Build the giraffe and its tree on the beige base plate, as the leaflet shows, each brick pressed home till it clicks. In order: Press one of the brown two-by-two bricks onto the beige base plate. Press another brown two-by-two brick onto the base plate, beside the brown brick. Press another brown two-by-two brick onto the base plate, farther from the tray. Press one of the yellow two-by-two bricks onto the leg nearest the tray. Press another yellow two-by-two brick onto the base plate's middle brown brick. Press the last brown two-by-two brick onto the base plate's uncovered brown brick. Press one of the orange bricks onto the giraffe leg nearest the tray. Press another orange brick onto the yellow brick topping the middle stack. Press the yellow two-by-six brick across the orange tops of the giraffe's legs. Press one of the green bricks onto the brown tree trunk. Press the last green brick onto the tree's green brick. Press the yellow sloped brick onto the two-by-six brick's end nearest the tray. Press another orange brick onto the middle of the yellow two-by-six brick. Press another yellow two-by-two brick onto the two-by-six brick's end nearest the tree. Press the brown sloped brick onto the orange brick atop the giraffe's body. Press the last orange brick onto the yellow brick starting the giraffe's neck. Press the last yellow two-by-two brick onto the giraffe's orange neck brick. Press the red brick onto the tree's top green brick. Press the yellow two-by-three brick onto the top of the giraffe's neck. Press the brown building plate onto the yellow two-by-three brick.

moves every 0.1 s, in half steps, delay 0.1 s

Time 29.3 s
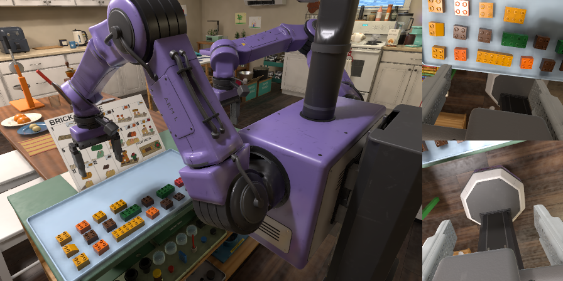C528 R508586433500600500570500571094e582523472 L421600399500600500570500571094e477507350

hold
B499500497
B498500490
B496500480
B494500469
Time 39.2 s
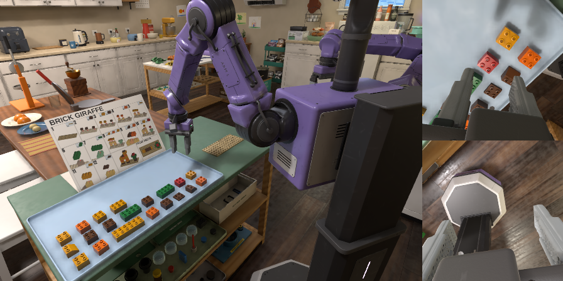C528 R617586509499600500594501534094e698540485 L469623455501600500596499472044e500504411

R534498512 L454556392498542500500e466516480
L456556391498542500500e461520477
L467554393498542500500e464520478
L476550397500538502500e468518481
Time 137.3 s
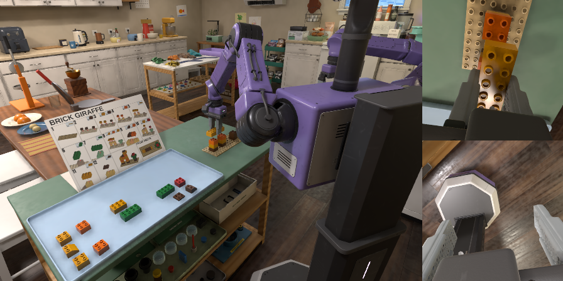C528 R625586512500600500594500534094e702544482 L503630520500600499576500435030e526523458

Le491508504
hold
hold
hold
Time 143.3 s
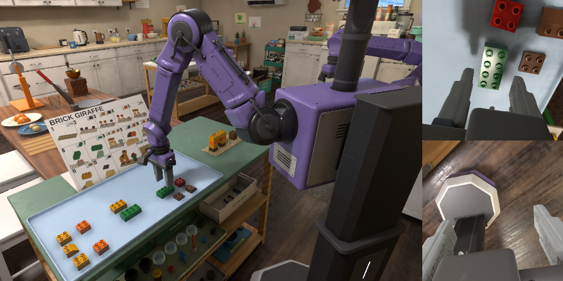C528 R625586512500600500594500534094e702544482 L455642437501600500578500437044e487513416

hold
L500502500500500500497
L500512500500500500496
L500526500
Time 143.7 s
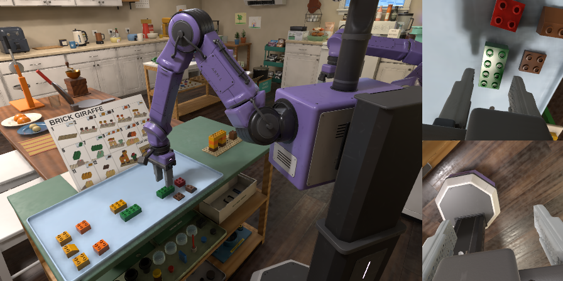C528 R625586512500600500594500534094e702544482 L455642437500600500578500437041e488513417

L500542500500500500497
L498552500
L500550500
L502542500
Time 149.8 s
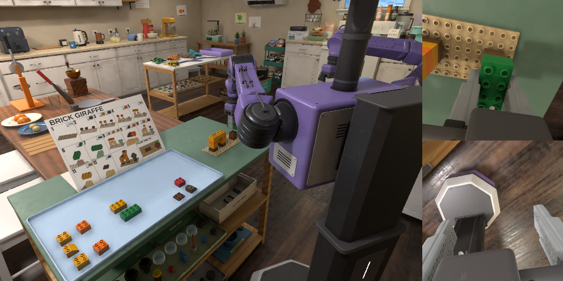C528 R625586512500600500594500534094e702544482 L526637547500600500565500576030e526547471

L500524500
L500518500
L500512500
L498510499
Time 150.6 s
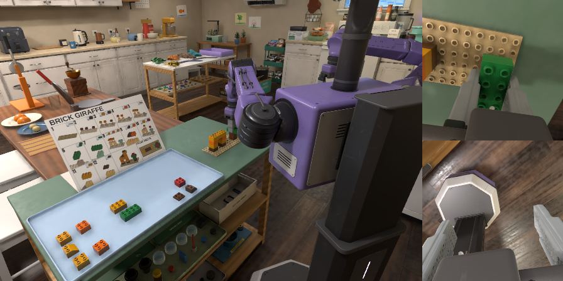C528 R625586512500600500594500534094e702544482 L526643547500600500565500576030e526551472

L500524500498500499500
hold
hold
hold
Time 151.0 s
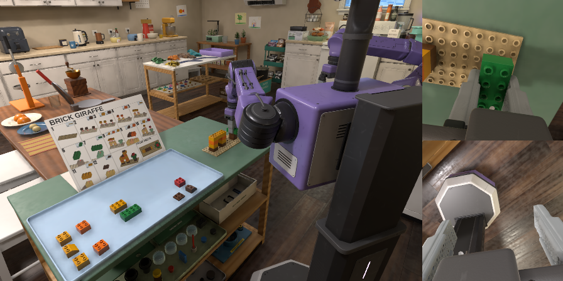C528 R625586512500600501594500534094e702544482 L526643547500600500565500576030e526552473

hold
L500510500
L500502500500500500514
L500500500
hold
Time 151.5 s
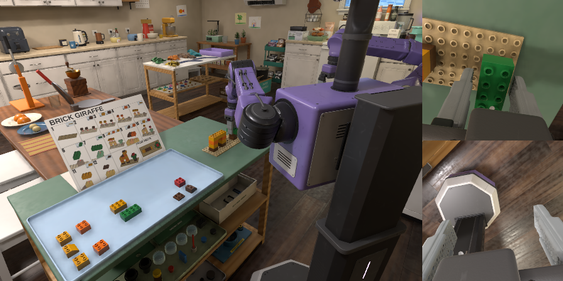C528 R625586512500600500594500534094e702545482 L526644547500600500565500576044e526552472

L500494498
hold
hold
hold
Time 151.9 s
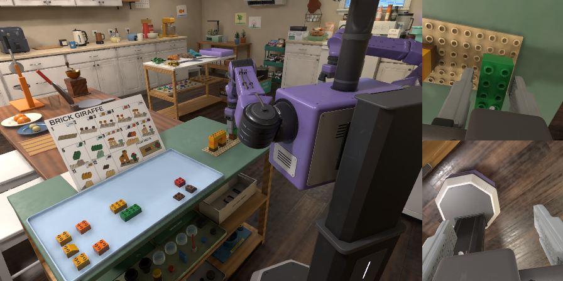C528 R625586512500600500594500534094e702544482 L526643547500600500565500576044e526551472

hold
hold
L500478498
L497456495
L484428479500508500500
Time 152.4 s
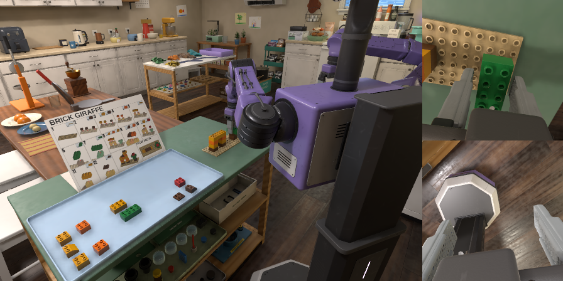C528 R625586512500600500594500534094e702544482 L526643547500600500565500576044e526551472

L470418456500516500500
L448434426500526500500
L432460402500532498500
L422484386498536499500
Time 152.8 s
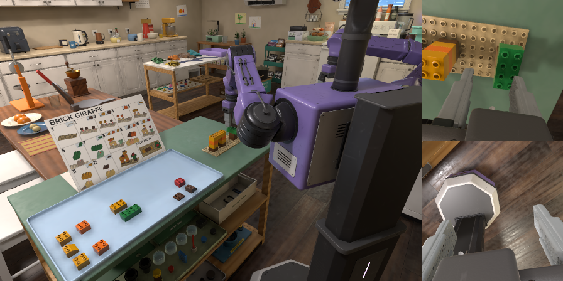C528 R625586512500600500594500534094e702544482 L522631541500600501570500571044e523537467

L419494382498538499500
L419498382498540500500
L418500380498540500500
L418502380498540500500e429456423
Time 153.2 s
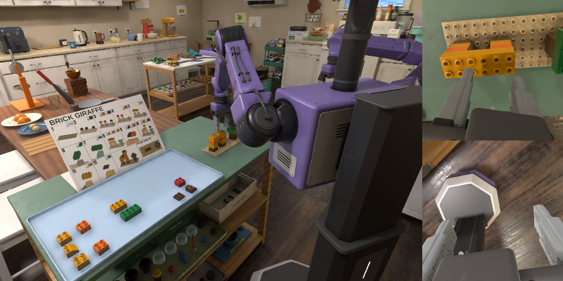C528 R625586512500600500594500534094e702544482 L508629522500600501584499554044e514523455

L418504380498540500500
L418508380498540500500
L418512380498540500500
L418514380498540500500
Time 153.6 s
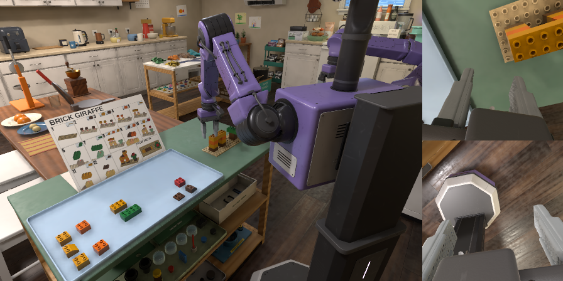C528 R625586512500600500594500534094e702545482 L494629502500600501594500533044e502516442

L419516382498538500500
L419516382498538500500
L419518382498538500500
L419518382498540500500
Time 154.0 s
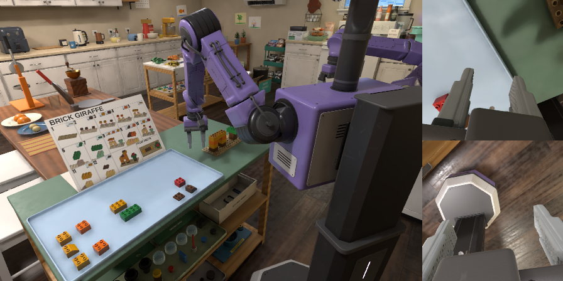C528 R625586512500600500594500534094e702545482 L481631482500600500599500510044e491514427

L418518380498540500500e450512399
L418518380498540500500e456516398
L418518380498540500500e471512410
L418520380498540500500e493500440
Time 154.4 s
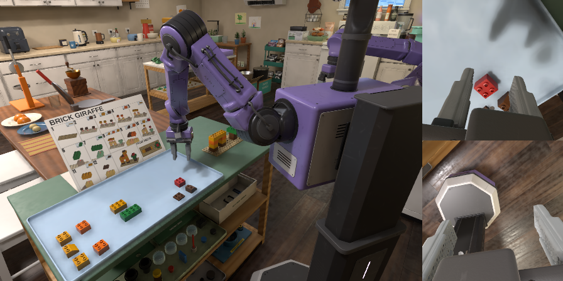C528 R625586512500600500594500534094e702545482 L467634462501600501599500487044e482515410

L419518382499540502500e509490471
L419516382499538502500e514488490
L417516383499538502500e510492498
L416516381499538502500e499502494
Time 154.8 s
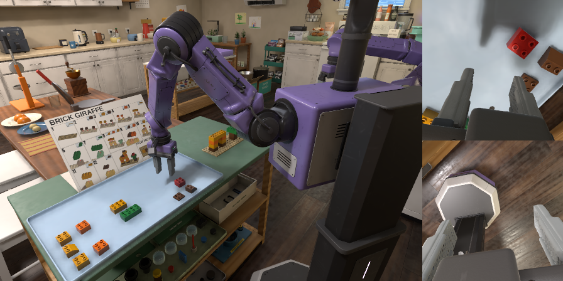C528 R625586512500600500594500534094e702544482 L453637443501600500593500464044e482515401

L416516381499540502500e489510490
L419516384500538500500e484514486
L425516391500536500500e480520486
L439512412498526500500e481520488
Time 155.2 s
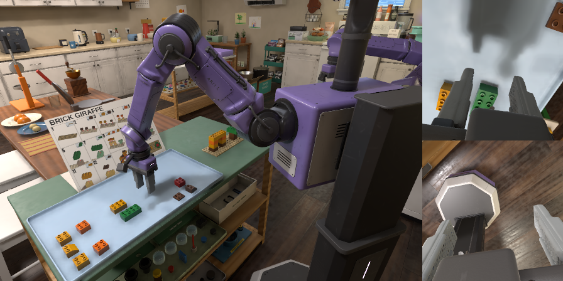C528 R625586512500600500594500534094e702544482 L439640423500600500583500444044e481516399

L455508435499518502500e485516491
L474504463e493508496
L489502482
hold
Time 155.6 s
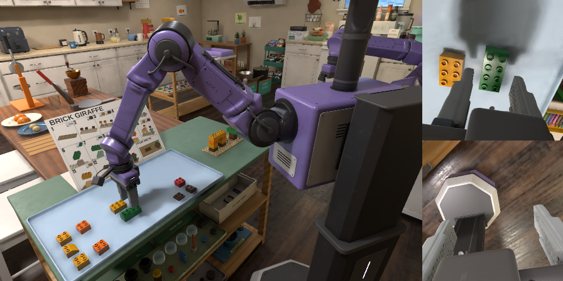C528 R625586512500600500594500534094e702544482 L430642410500600500575500434044e478519397

hold
L500512500500500500497
L500524500e487514514
L500540500500500500497e477522522
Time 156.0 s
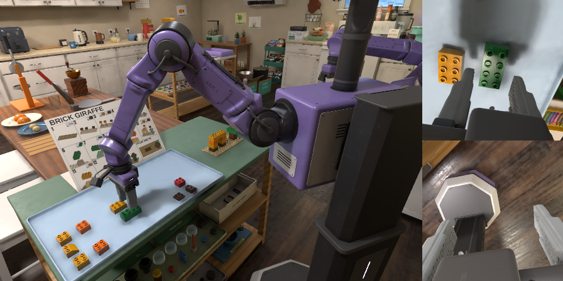C528 R625586512500600500594500534094e702544482 L430642409500600500575500434041e478519397

L500548500e474528529
L500546502e475528523
L500538500e480524518
L500522500
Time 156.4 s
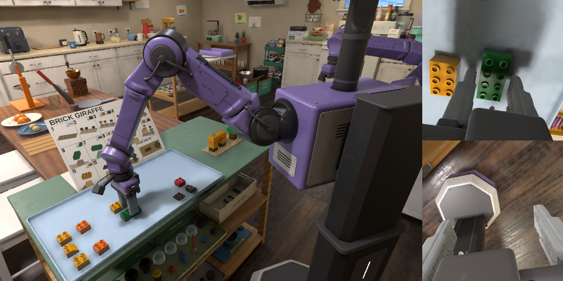C528 R625586512500600500594500534094e702544482 L430650409500600500575500434038e474524401

hold
hold
L500500500500500500497
L500500500500500500496
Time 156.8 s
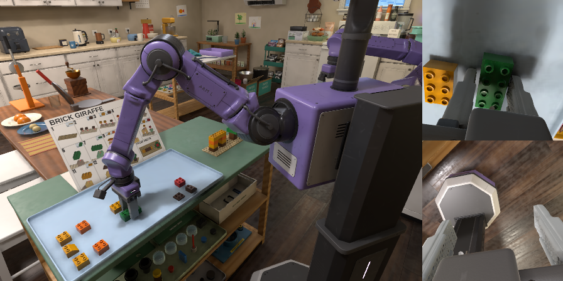C528 R625586512500600500594500534094e702544482 L430653409500600500575500434038e472525402

hold
L500500500500500500497
hold
L502498500500500500497
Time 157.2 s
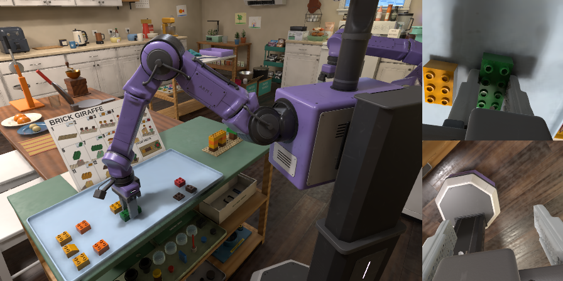C528 R625586512500600500594500534094e702544482 L430653409500600500575500434031e472526402

hold
hold
L500500500
hold
hold
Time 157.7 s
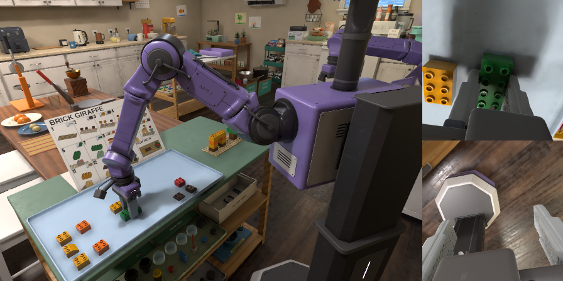C528 R625586512500600500594500534094e702544482 L430653409500600500575500434031e472525402

L500480500500500500490e510488508
L503458503500500500490e525472518
L513432519500500500490e545452538
L529422542e557444545
L549434572
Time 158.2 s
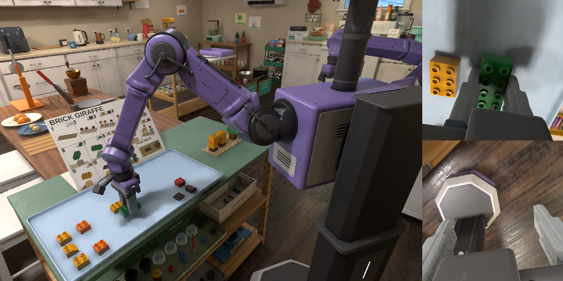C528 R625586512500600500594500534094e702544482 L430647410500600500575500434030e476521405

L565456593
L574476605
L577484608
L578484610
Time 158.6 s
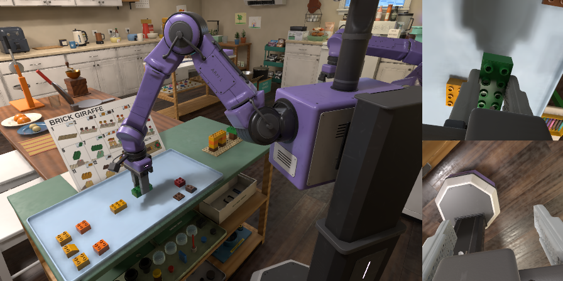C528 R625586512500600500594500534094e702544482 L440638424499600500575500434030e486513415

L578484610
L578484612
L578484612e560490559
L576484613e564494558
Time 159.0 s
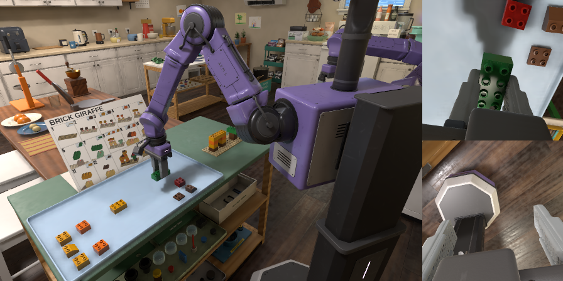C528 R625586512500600500594500534094e702544482 L453635443499600500575500434030e496510425

L576484611
L578484612501498498500
L578482612
L576482613
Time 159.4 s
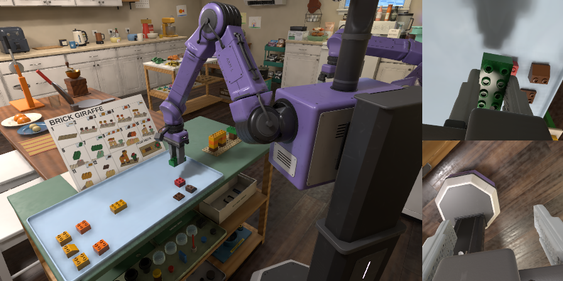C528 R625586512500600500594500534094e702544482 L466633461500600499575500434030e507509435

L576482613
L576484613
L578484614
L576484613
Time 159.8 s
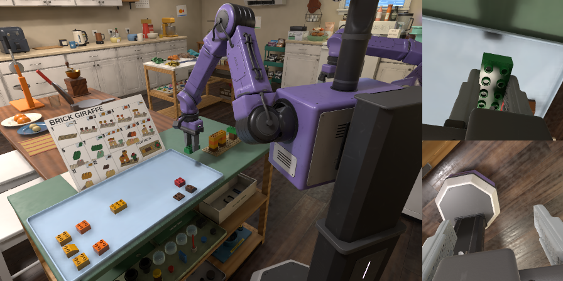C528 R625586512500600500594500534094e702544482 L480630480500600499575500434030e517510442

L576484613
L576488613
L578492612e526530539
L578496612e512534538
